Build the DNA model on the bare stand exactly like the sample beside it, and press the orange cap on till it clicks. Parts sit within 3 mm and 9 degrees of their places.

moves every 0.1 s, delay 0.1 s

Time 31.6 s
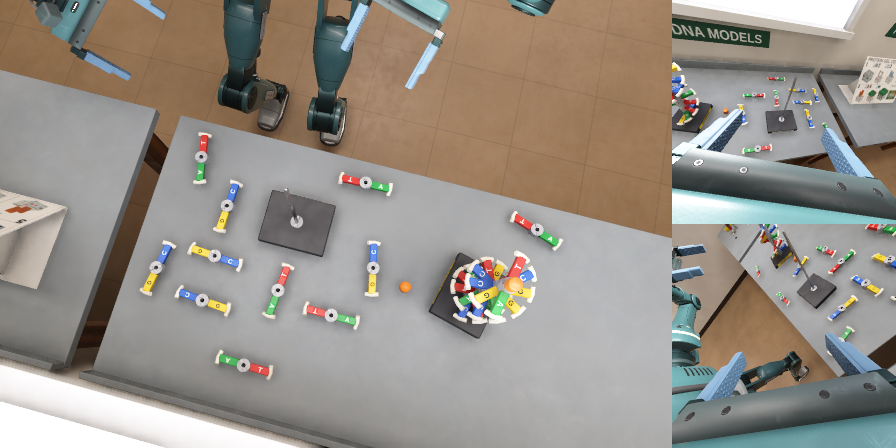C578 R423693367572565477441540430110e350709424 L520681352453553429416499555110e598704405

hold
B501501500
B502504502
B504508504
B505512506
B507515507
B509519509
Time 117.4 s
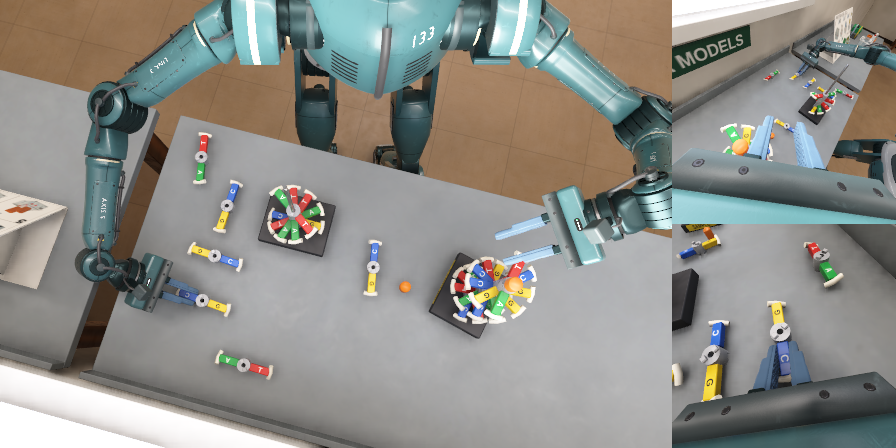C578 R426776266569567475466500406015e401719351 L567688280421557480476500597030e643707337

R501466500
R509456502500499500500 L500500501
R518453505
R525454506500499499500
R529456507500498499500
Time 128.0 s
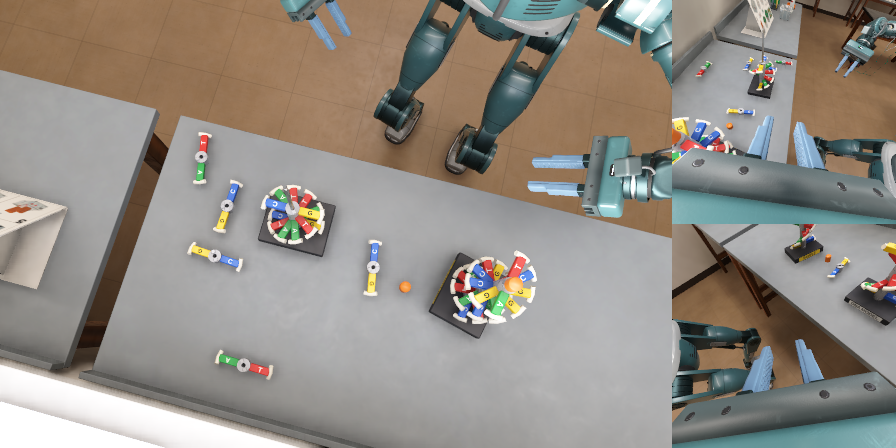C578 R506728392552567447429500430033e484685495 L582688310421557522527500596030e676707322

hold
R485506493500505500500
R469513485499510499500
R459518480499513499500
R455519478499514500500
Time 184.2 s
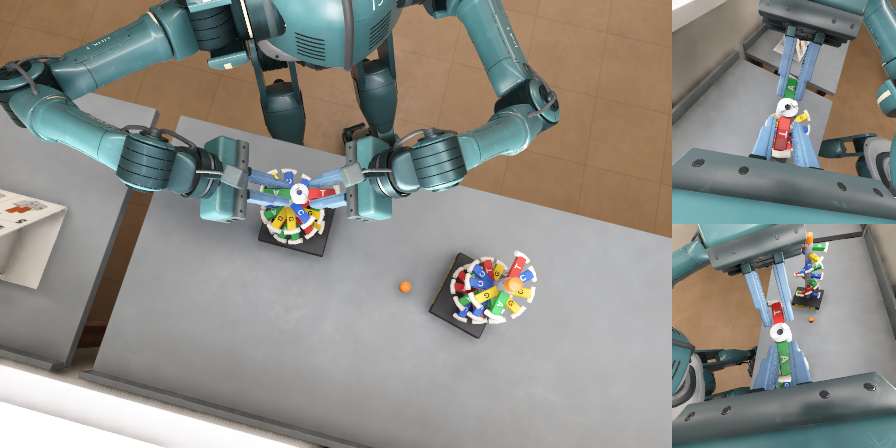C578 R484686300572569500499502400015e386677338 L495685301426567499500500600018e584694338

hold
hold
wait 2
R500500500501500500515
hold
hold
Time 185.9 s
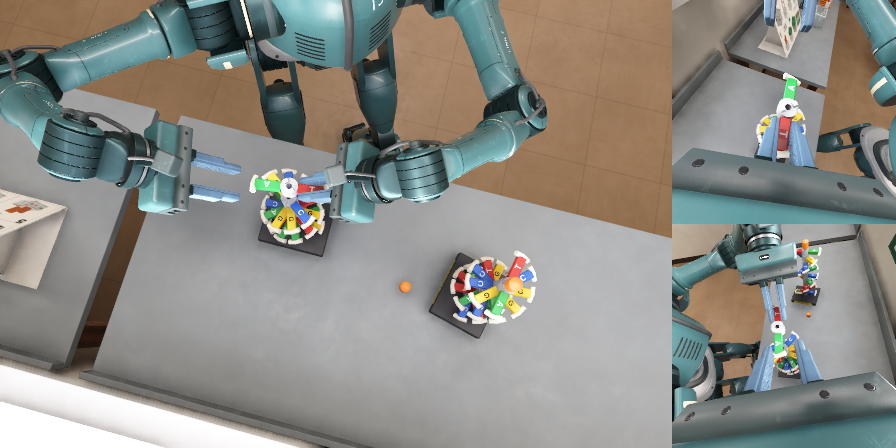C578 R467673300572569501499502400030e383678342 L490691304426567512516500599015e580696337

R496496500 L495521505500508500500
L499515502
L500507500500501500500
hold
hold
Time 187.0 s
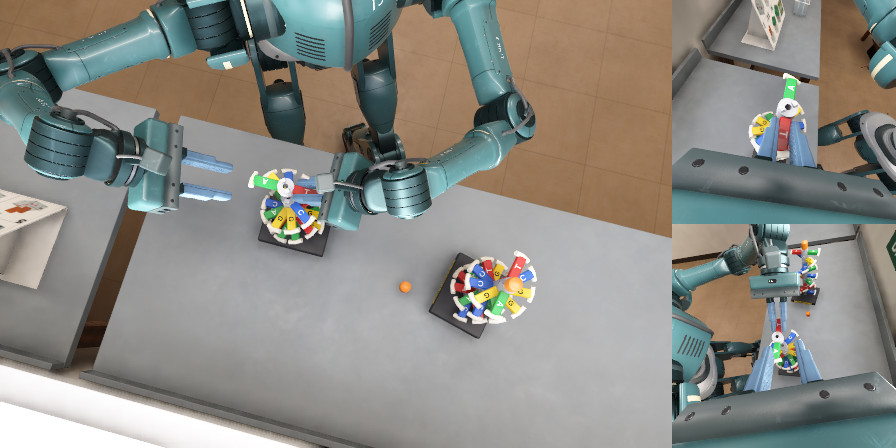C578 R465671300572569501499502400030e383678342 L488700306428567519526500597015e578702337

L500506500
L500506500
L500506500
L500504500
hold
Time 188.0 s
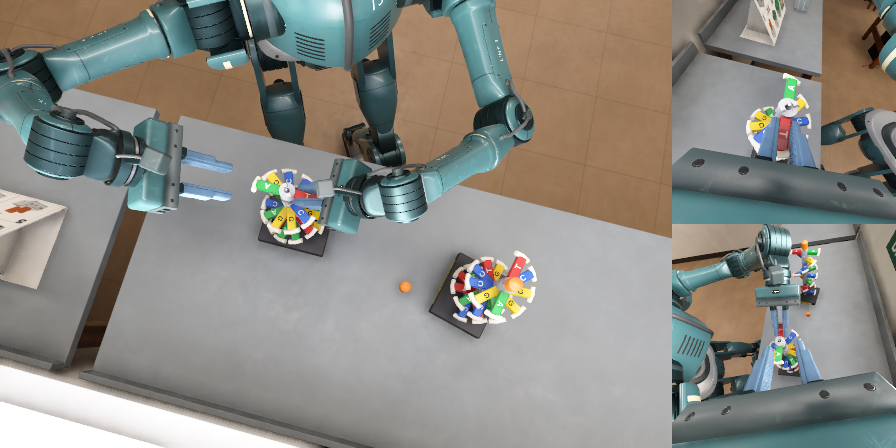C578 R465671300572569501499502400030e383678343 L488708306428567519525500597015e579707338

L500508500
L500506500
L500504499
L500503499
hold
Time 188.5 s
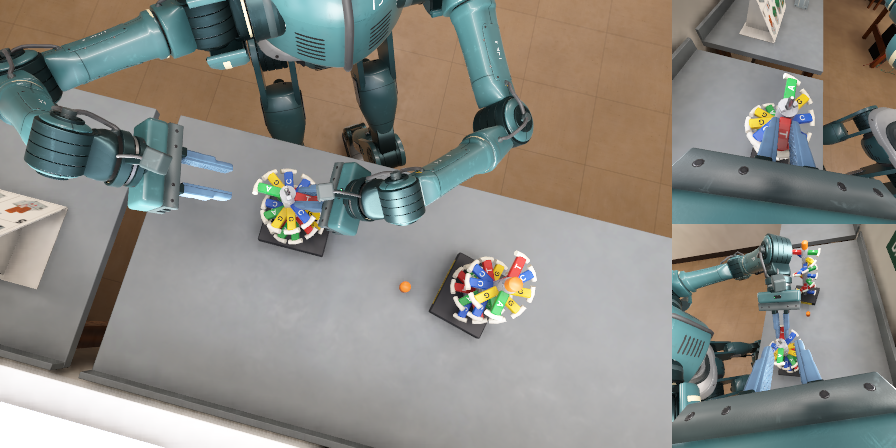C578 R465671300572569501499502400030e383678342 L488711306428566519526500597015e579709338

hold
L500500500500500500500
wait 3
L500500499500500500531
hold
L500500500
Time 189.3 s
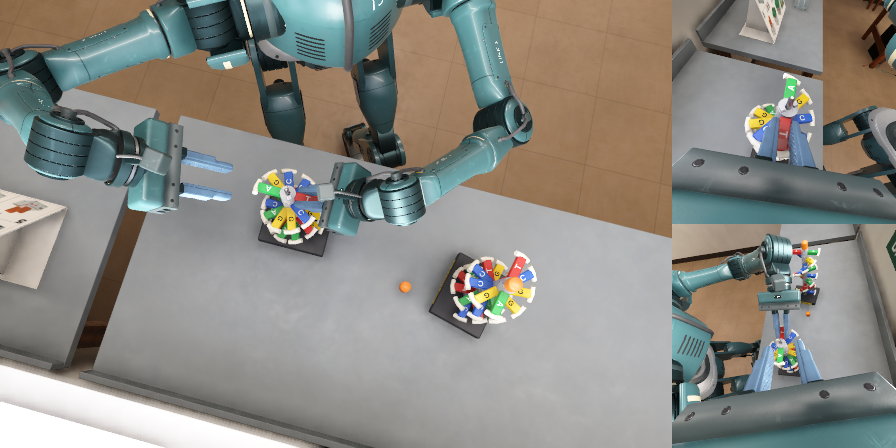C578 R465671300572569501499502400030e383678343 L488711306428566519526500597018e579710338

hold
hold
hold
L505497499
L518488496500500499500
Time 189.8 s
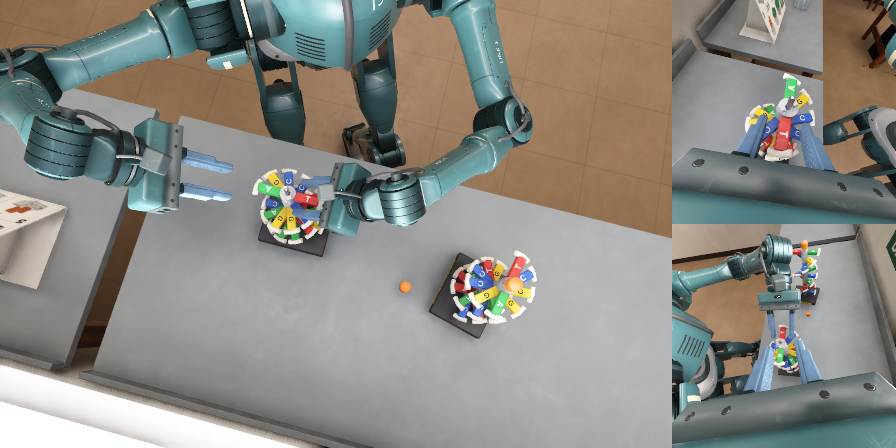C578 R465671300572569501499502400030e383678342 L488711306428566519526500597046e579710338

L528479492500497499500
L529477491500491500500
L526486490500485500500
L523502488500482500500
L521517487500481499500
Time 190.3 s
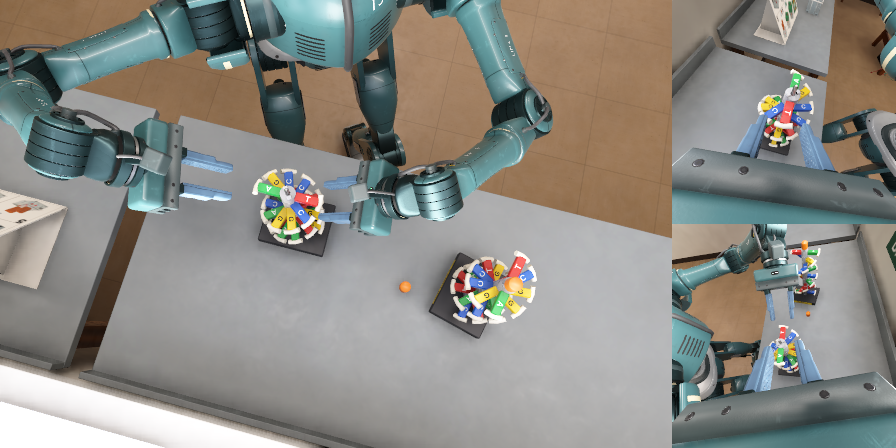C578 R465671300572569501499502400030e383678342 L500703302426567510514500599046e588705341

L520525487500481499500
L519525487500481500500
L519526487500482500500
L519526487500482500500
L519526487500481499500
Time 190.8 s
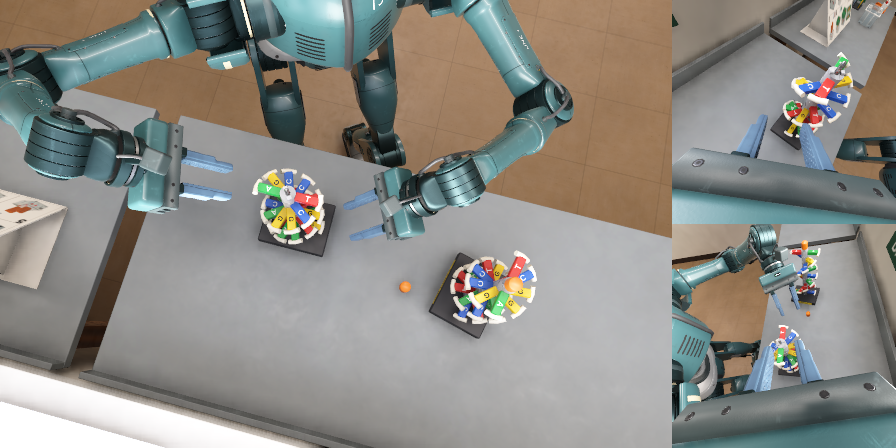C578 R465671300572569501499502400030e383678343 L511715295428567484478500598046e600712349

L519526488500481499500
L519526488500481500500
L519527488500481500500
L519526488500482499500
L520526488500482499500
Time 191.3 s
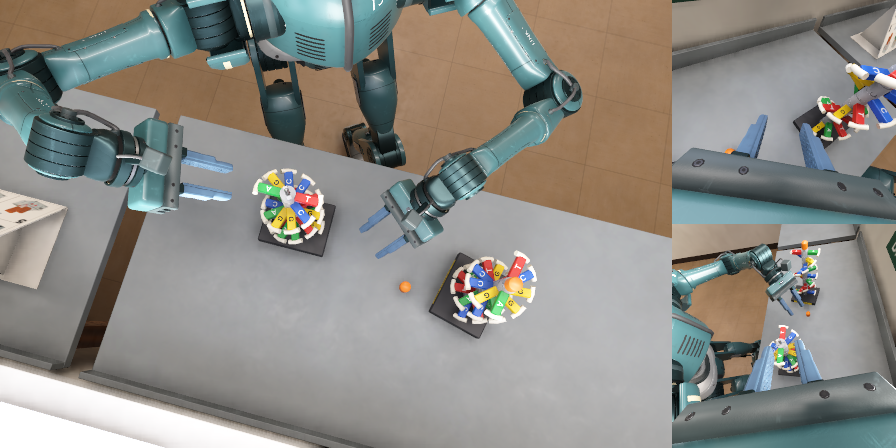C578 R465671300572569501499502400030e383678343 L521729288438568460446500584046e608718357

L520527488501481500500
L519526489501481500500
L519526489500481499500
L520526489500481499500
L520526489500481500500
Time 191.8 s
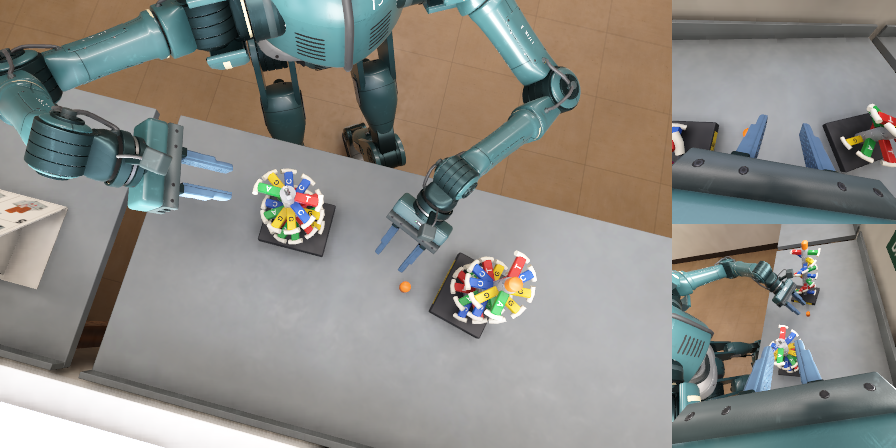C578 R465671300572569501499502400030e383678342 L531743281456569442420500560046e610724362

L520527490500481500500
L519528491500481500500
L517526492501484500500
L512523494501490500500
L506517497500495499500
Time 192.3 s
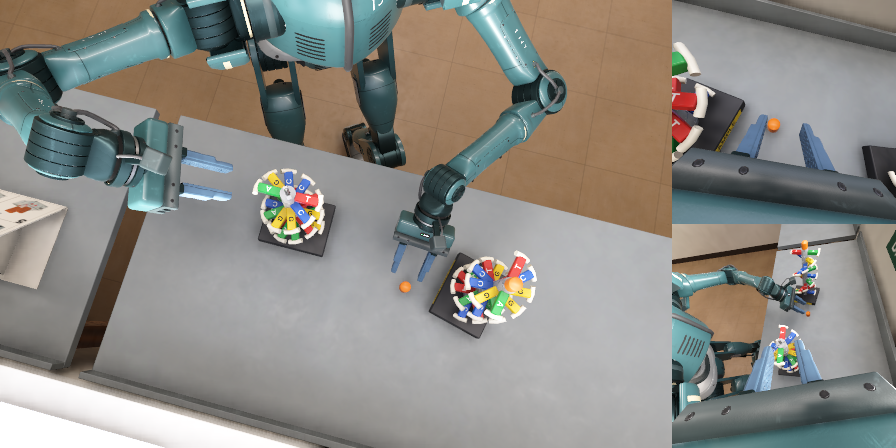C578 R465671300572569501499502400030e383678342 L542757275478569431405499530046e607733365

L502509499
L501503500500499500500
hold
hold
L499510494500500500497
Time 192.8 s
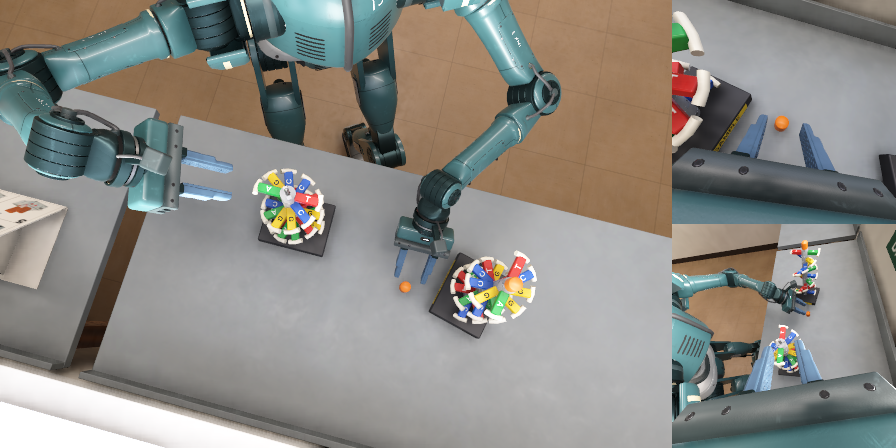C578 R465671300572569501499502400030e383678342 L543762275482569430403499525046e606735366

L497521489
L497524489
L498519492
L498514494
L498509496
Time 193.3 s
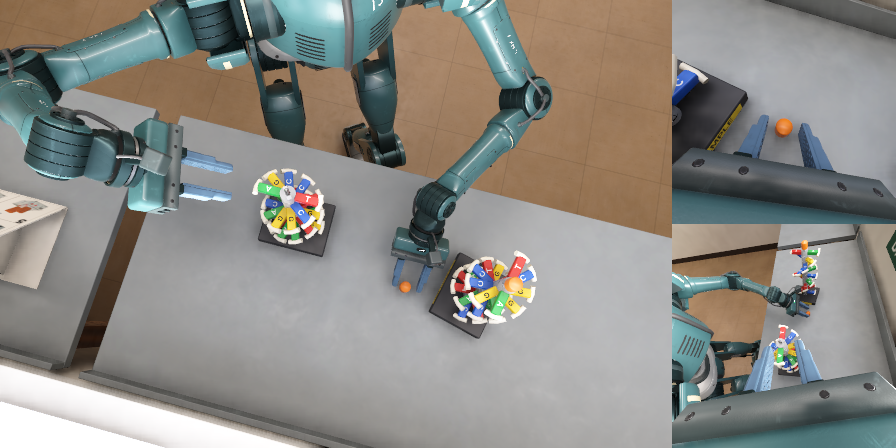C578 R465671300572569501499502400030e383678342 L543771270482569430403499525043e602738365

L500505498
hold
L500500500
hold
L500499500500500500460
L500499500500500500460
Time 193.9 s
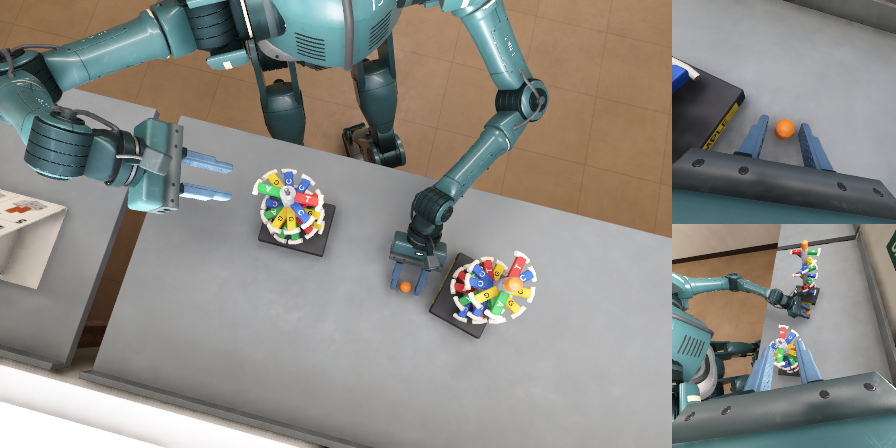C578 R465671300572569501499502400030e383678342 L542774269482569430403499525043e601739365

L500500500500500500461
hold
hold
hold
L500498500
L500484500500501500500
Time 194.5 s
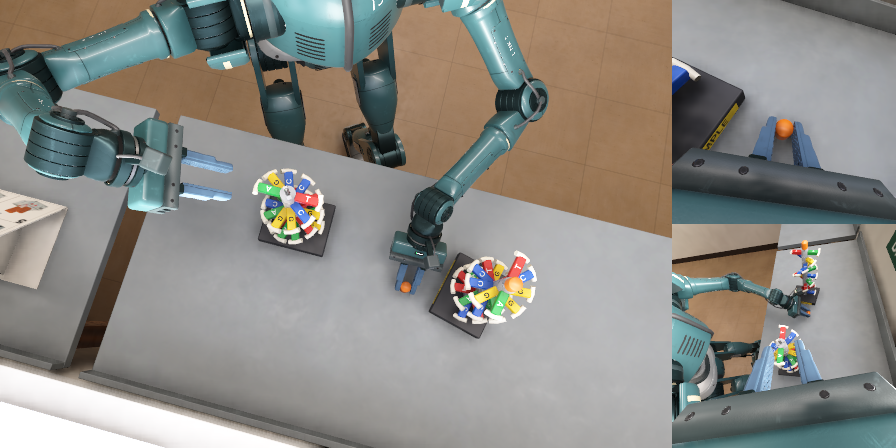C578 R465671300572569501499502400030e383678342 L542773269482569430403499525023e601739365

L499468500
L493458503500503500500e508481491
L486456507500506500500
L480456511500507500500
L476458514500507500500
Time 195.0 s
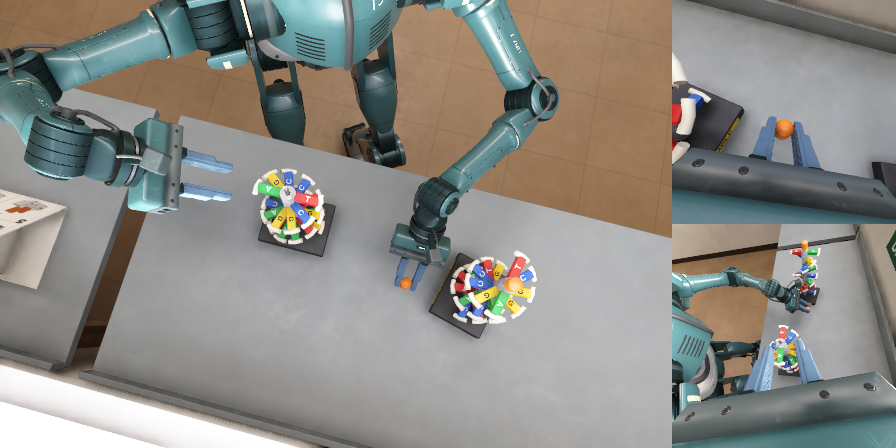C578 R465671300572569501499502400030e383678342 L538755271477569431405499531023e604730360

L473459515500507500500
L472459515500507500500
L472459515500507500500
L473459515500507500500
L473459516501508500500
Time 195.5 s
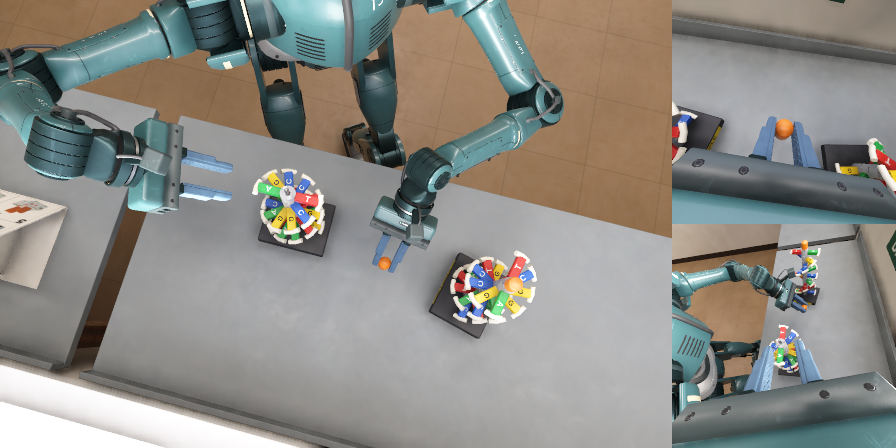C578 R465671300572569501499502400030e383678343 L525735279469569434409500542023e601724354

L473459516500508500500
L472460516500507500500
L471461516500507500500
L471461516500507500500
L471462517500507500500
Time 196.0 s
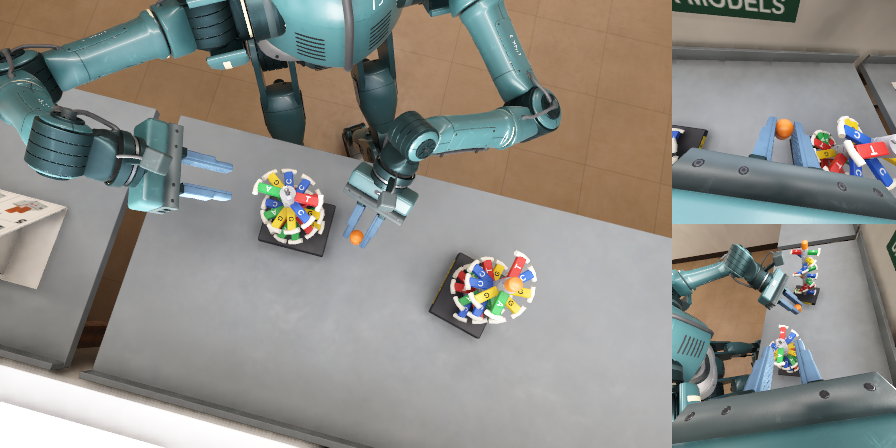C578 R465671300572569501499502400030e383678342 L509711289460569440417500556023e591710343

L469463518500507501500
L467466519500507501500
L465472521500507500500
L462480523500507500500
L465494521500506500500
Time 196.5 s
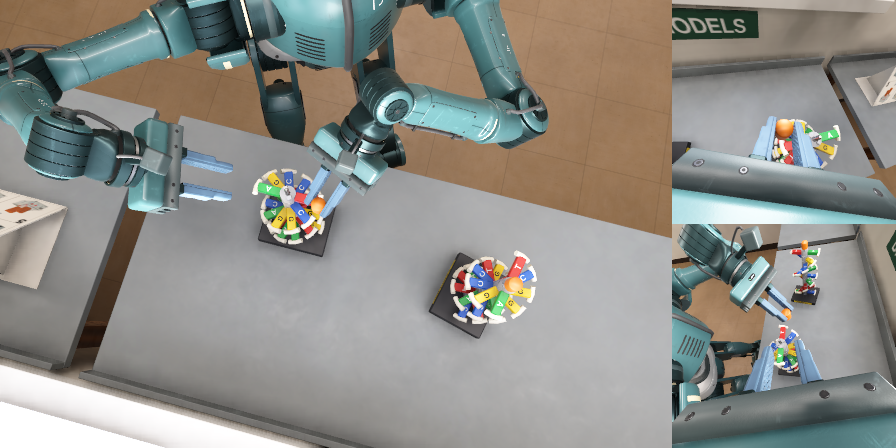C578 R465671300572569501499502400030e383678342 L493695299453569445424500565023e581699337

L472507517500505500500
L484514510500504500500
L494516504
L500511500
L500504500
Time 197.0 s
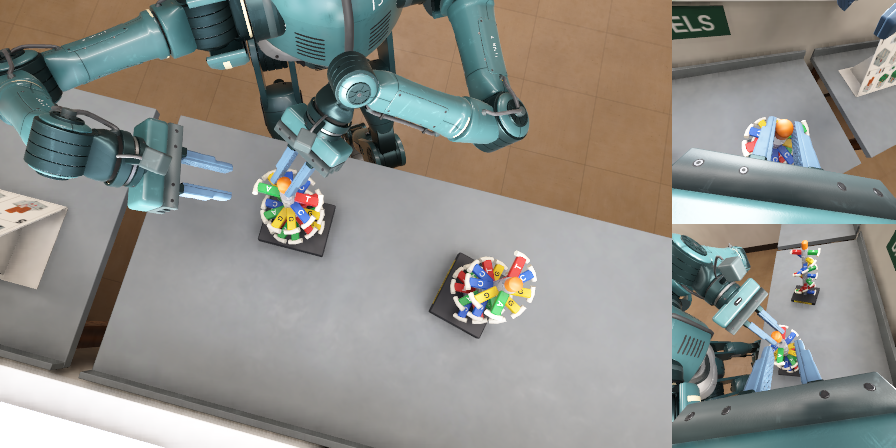C578 R465671300572569501499502400030e383678342 L481697307449570449429500571023e573699335

hold
hold
hold
L500502500
L500505500
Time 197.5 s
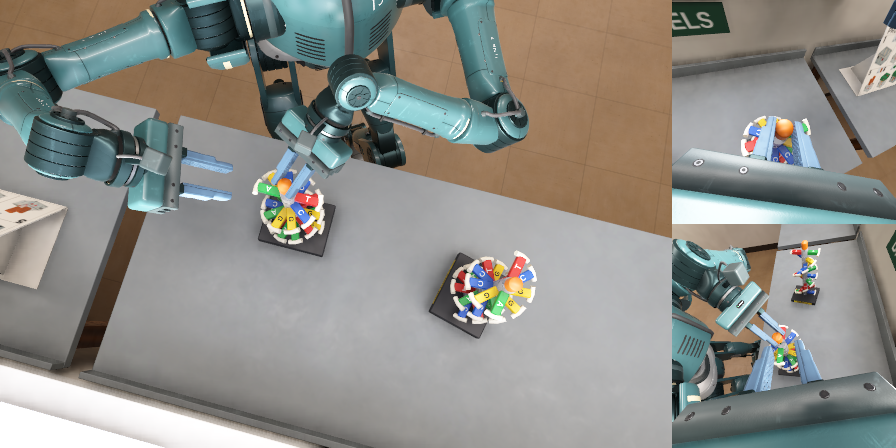C578 R465671300572569501499502400030e383678343 L481699307449570449429500571023e573700336

L500506500
L500505499
L500505500
L500506500
L500506500
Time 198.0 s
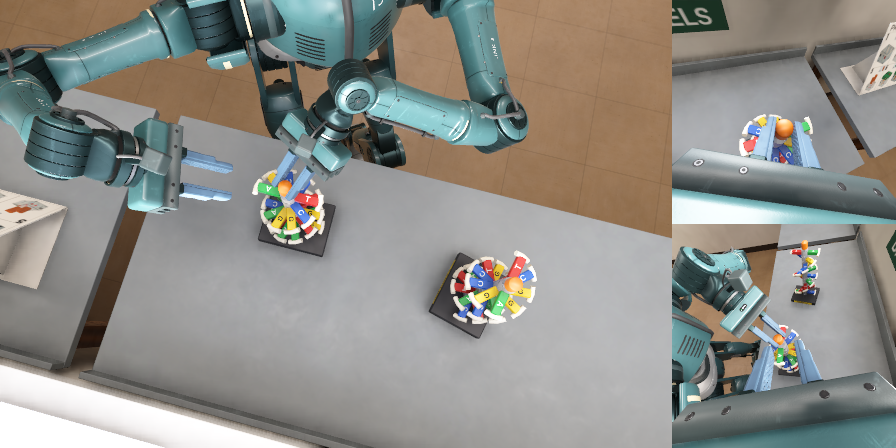C578 R465671300572569501499502400030e383678343 L481702306449570449429500571023e574702336

L500505500
L500505500
L500505500
L500504500
hold
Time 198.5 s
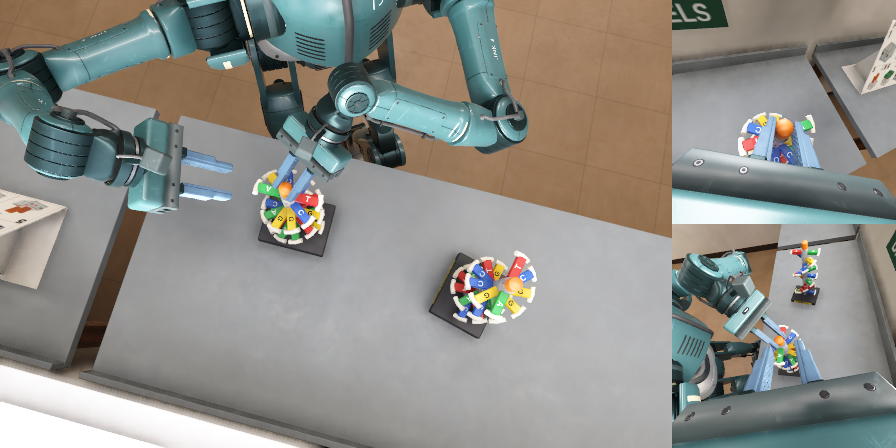C578 R465671300572569501499502400030e383678343 L481704306449569449429500571023e575704336

hold
L500500500500500500500
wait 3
L500501500500500500514
hold
L500502500501500500500
hold
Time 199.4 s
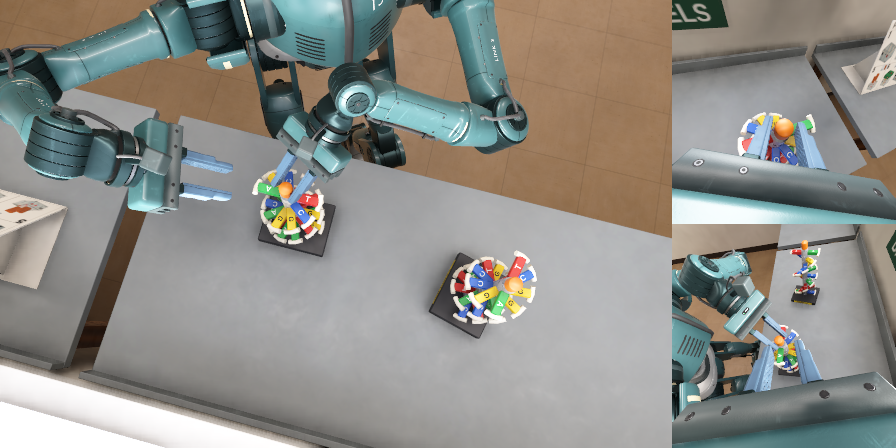C578 R465671300572569501499502400030e383678343 L481704306449569449429500571036e575704336

L500498500
L500491500
L500485499
L500483499
L500485500
